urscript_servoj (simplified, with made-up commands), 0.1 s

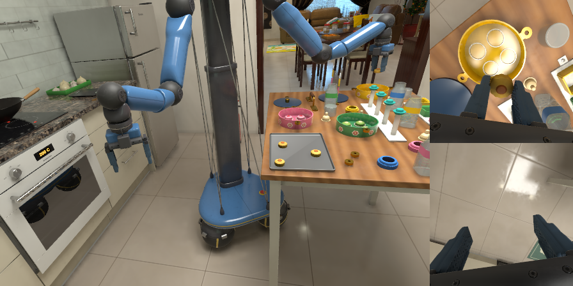R joints 37 29 85 0 -114 -37, 491 -524 113, 0 0 -100, 0 100 0, 94. L joints 75 35 82 0 -114 -152, 220 750 154, 2 6 -100, 97 24 3, 35. Torso joints 716. Base. Camera 1211 -441 519, -85 23 -48, 31 94 -10
right: servoj([0.6449, 0.5099, 1.4799, 0.0003, -1.9904, -0.6448])
right: rq_move(0)
left: servoj([1.3159, 0.6157, 1.4316, 0.0029, -1.9851, -2.6465])
left: rq_move(161)
set_torso([0.716])
set_base([0.000, 0.000, 0.0000])

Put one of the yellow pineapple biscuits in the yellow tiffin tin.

right: servoj([0.6442, 0.5088, 1.4831, -0.0005, -1.9917, -0.6444])
left: servoj([1.3505, 0.7075, 1.2173, -0.0027, -1.9216, -2.6834])
left: rq_move(164)
